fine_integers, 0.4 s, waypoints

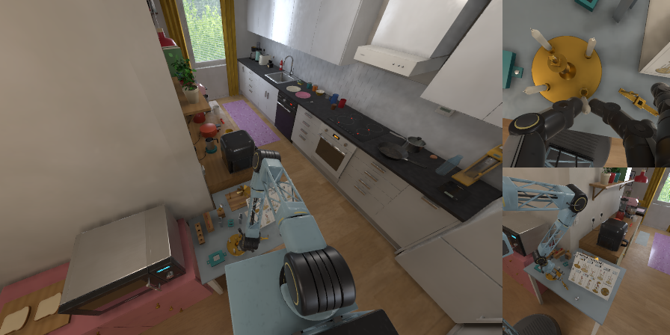R 427 118 109, 30 6 -95, 33 -94 5, 6, tips 0 -16 175, 30 98 176, 0 13 178, -30 95 176. Base. Camera 17 183 1337, 66 -17 -73, -25 -97 0
42728,11830,10894,-30511,-5357,-4898,574,0,-1635,17547,3034,9766,17571,0,1269,17795,-3034,9454,17604,0,0,0

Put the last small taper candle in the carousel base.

43191,11969,10782,-30515,-5359,-4894,0,0,-466,17063,3034,9757,17578,0,-467,16965,-3034,9442,17608,8,0,1
